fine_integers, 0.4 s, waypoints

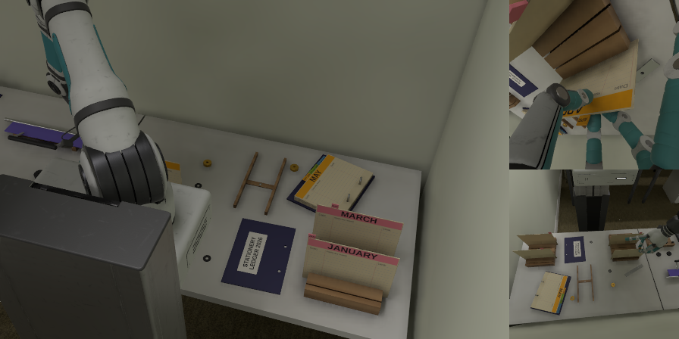R 466 256 149, 6 -42 -91, 100 4 5, 16, tips 0 -16 146, 112 -36 130, 10 13 147, -10 13 147, -113 -36 130. Base. Camera -487 -351 1135, 70 18 -69, 27 -96 2
46621,25559,14918,19374,19872,-3773,1617,0,-1555,14625,11240,-3650,12956,975,1312,14672,-972,1316,14679,-11257,-3637,12951,0,0,0

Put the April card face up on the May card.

46600,25542,14907,19371,19875,-3777,261,0,-952,14682,11188,-3642,13006,447,672,14647,-443,625,14655,-11207,-3629,12987,-3,1,0
